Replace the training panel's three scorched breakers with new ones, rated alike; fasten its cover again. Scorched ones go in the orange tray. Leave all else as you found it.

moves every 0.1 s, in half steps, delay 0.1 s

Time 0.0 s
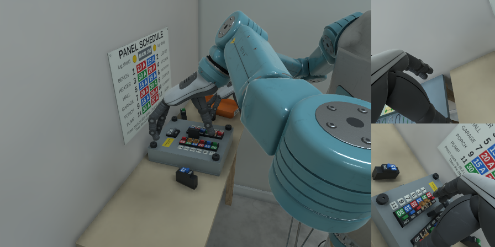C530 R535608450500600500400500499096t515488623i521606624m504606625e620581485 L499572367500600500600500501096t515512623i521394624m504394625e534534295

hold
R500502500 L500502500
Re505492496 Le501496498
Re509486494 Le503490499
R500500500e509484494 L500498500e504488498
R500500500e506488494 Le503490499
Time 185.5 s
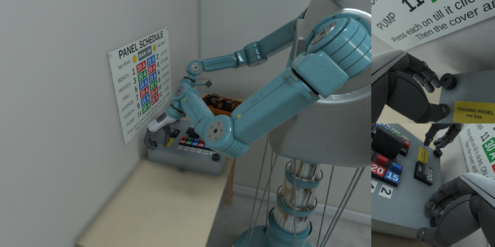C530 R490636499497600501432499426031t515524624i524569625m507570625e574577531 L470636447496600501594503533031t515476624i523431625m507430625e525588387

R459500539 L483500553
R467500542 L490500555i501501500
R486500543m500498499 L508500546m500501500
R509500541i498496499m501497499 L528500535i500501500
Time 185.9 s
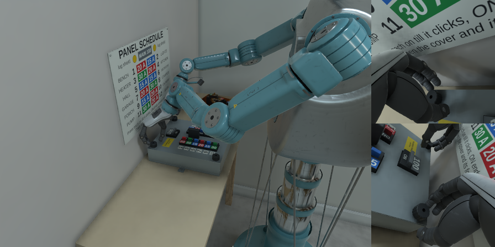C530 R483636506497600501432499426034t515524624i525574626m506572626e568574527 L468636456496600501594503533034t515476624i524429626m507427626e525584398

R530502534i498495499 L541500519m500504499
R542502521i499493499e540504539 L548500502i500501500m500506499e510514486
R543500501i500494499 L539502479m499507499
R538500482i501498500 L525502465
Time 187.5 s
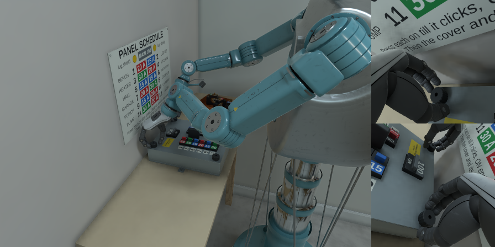C530 R485637500497600501432499427032t515524624i524570625m506572626e570576527 L467637450497600501594503533032t515476624i524428625m506430625e525586392

R500500500
hold
Li500501500
L500500500
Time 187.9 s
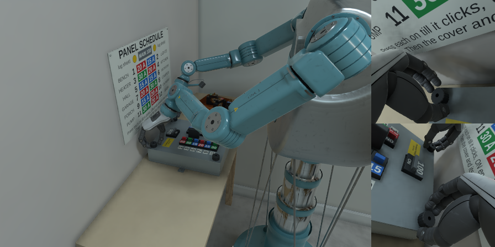C530 R485637500497600502432499427031t515524624i524570625m506571626e570576527 L467637450496600501595503533031t515476624i524430625m506430625e525586392

R503496503 L505498502
R510488509 L513498506
R503486520 L513498517
R485492529498500501500 L499498532
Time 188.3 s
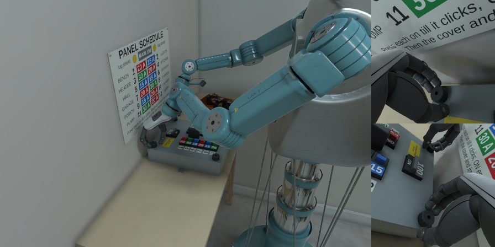C530 R486635502497600502432499427032t515524624i525572625m506571626e571575529 L468637451496600501594503533032t515476624i524430626m506429625e525586393

R481496535i499498500m500499500 L501498542
R498500541 L517500541
R520502535i499498500 L536500527m501505499e506502511
R535502525i499497500 L544500509m500506499
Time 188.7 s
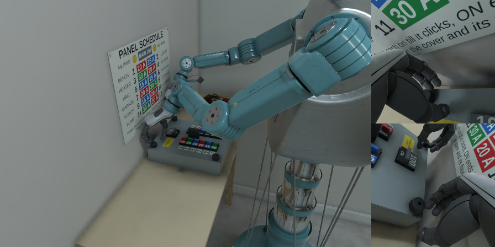C530 R485635510497600501432498427031t515524624i524571625m506570626e570574530 L471637459496600501595503532033t515476624i524430626m507426626e526585399

R539500507 L540500487m500506499
R536500489i500499500 L531502469m499504499
R533500475i501501500 L520502461
R529500468 L514502457m500499500
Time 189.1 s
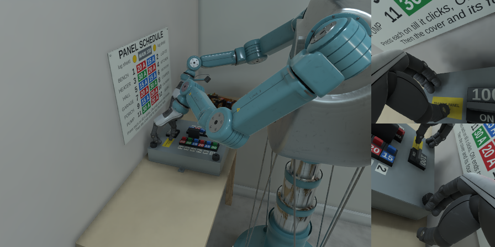C530 R493635508496600501432498427031t515524624i523569625m506570626e578577535 L478637454496600501595503532030t515476624i524430626m506432625e528589392

R519500465 L502500454m500498500
R505502462e497500499 L484500457
R486500463e482498487 L465500468
R470500471 L452500486
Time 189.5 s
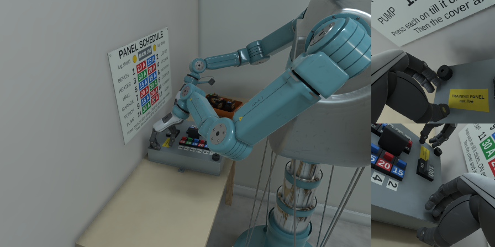C530 R494635501497600501432498427030t515524624i524570625m506568625e579577535 L475637445496600501595503532031t515476624i524430626m506431625e527590384

R464500488 L454500509
R461500515m500503501 L464500528
R463506522 L478500534
R474514510 L488502524
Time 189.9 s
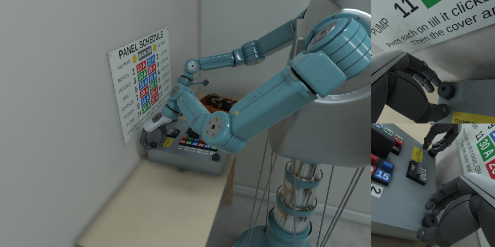C530 R486635501497600501432498426032t515524624i524570625m507571626e572576530 L468637449497600501595503533031t515476624i524430626m506431625e525586390

R487516494500498500500 L493502509500496500500
R495506491501494502500 L496500501502492499500
R499502498503488501500 L500500500502486499500
R498500501502482499500m500499500 L503500501500478500500
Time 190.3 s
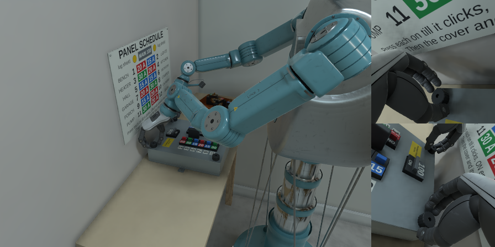C530 R485637500496600501436499423032t515524624i524570625m506571626e569576527 L467637450497600502592502538031t515476624i524430626m506431625e525585394

R498500501500482500500 L500500500500472500500
R500500500500486500500 L500502500500470500500
R502500499500492500500 L500500500500470500500
R500500500 L500500500500472500500e498482529
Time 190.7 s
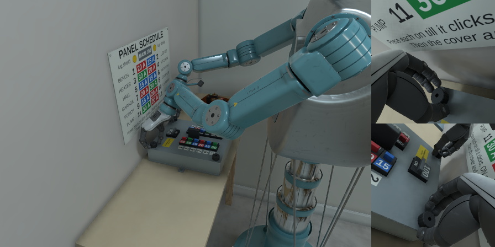C530 R485637500496600501444499417031t515524624i524570625m506570626e566574525 L467637450497600501582502557031t515476624i524430626m506430625e526583401

L500500500503478501500
L500500500502484499500e492484514
L500500500500490500500
hold
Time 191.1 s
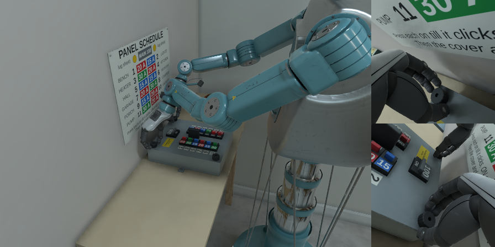C530 R485637500496600501444499417031t515524624i524570625m506570626e566574525 L467637450497600502574501567031t515476624i524430626m506430625e525580404

hold
hold
Rt500504500i500495500m500494500 Lt500496500i500506500m500504500
R500500500502502499500 L500500500500504500500e492496495
R500500500502508499500t500504500i500494500m500494499 L500500500500508500500t500496500i500506499m500504500e488496485
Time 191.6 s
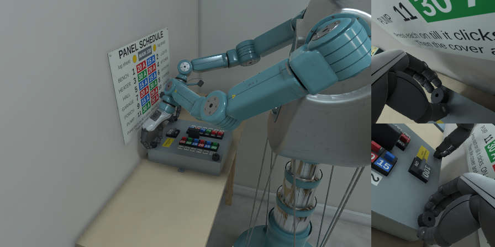C530 R485637500497600501444499417024t515527624i524566626m506565626e566574525 L467637451497600501575502566025t515473624i524434626m506433625e524580404

R500500500500520500500t500504500i500494500m500494499 L500500500500518500500t500496500i500506499m500504500e488502474
R500502500497546499500t500504500i500494500m500494500 L500500500498544501500t500501500i500505500m500504500
R501502502498570501500t501502499i499498499m500499499 L500500500498570501500i500499500m500504500
R503502501498582501500t502509497i499496498m500497498e547530517 L502502499497584499500t500495499i499500500m500500499
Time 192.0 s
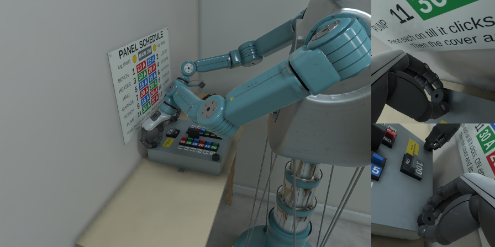C530 R484637500497600502421499439020t514528625i524563626m507562626e572577529 L466637450496600501591503541022t516474624i524438626m506437625e522582393

R502502499496584501500t503516495i498493497m499494496 L502502499497586499500t500487497i499504498m500502498
R500500500496586501500t503517495i498491497m499491496 L501500502498586501500t501485496i499507498m500503498
R499500498497594503500 L498500501498594501500t501486496i499508497m500505498
R499500498497606503500i499490497 L498498501498604501500t501489497i499507498m500504499
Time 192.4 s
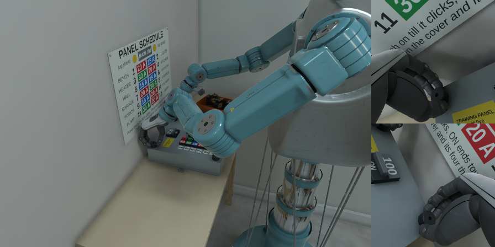C530 R485638500497600501400497498018t514530624i524563625m506562625e578585526 L467638450497600501597503476018t515470624i524437625m506437624e518581375

R500498500497606503500m500492497 L500498500498604501500t502488497i499508498
R500498500498600501500 L501500502498598501500
R500498500498592501500 L501500502498590501500t502486496m500505498
R499498498498582501500 L501500502498578501500t502484495i498509497m499506498
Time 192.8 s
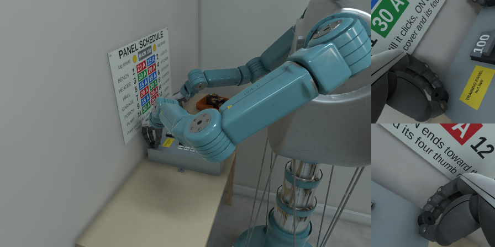C530 R485638500497600500424497565018t514529624i525562625m506562625e574591509 L467638450497600501557502418018t515470624i524437625m507437624e512573367

R499498498500574500500e458486439 L500500500498572501500i498510497
R499500498500570500500e450470452 L500500500498570501500
R499500498498572501500e441452462 L500500500498572501500
R499500498498566501500e441444468 L501500502498568501500
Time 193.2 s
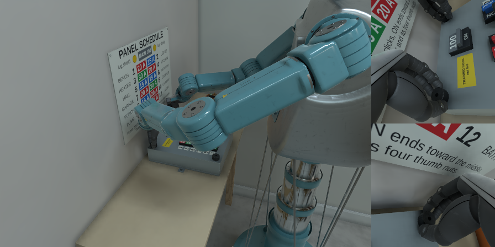C530 R485638500496600501468498595018t514529624i525562625m506562625e564585499 L467638450497600501509501400018t515470624i524437625m506438624e510569372

R500498500500542500500 L501500502500542500500
L501498502500516500500
hold
Lt501489497i499507498m501502499
